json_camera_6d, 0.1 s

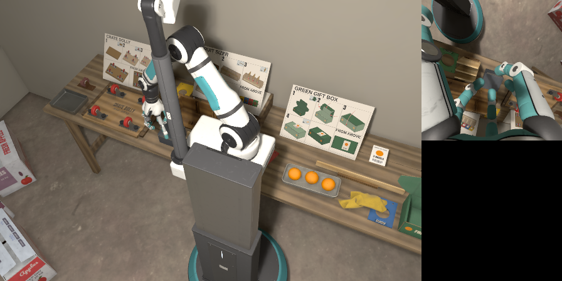R -256 -77 1756, 3 70 71, -48 -61 62, 109, tips 0 -118 127, 22 -7 147, 20 28 147, -20 28 147, -22 -7 147. Base. Camera 1653, -7 -62 -78
{"arm": {"position": [-0.256, -0.077, 1.756], "rotation": [-0.874, 0.366, -0.319, -0.484, -0.613, 0.624], "gripper": 0.109, "thumb": [0.000, -0.118, 0.127], "index": [0.022, -0.007, 0.147], "middle": [0.020, 0.028, 0.147], "ring": [-0.020, 0.028, 0.147], "little": [-0.022, -0.007, 0.147]}, "base": [0.000, 0.000, 0.000]}

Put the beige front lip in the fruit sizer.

{"arm": {"position": [-0.202, -0.090, 1.759], "rotation": [-0.899, 0.326, -0.294, -0.438, -0.630, 0.641], "gripper": 0.110, "thumb": [0.000, -0.119, 0.127], "index": [0.021, -0.007, 0.146], "middle": [0.020, 0.029, 0.147], "ring": [-0.020, 0.029, 0.147], "little": [-0.021, -0.007, 0.146]}, "base": [0.000, 0.000, 0.001]}
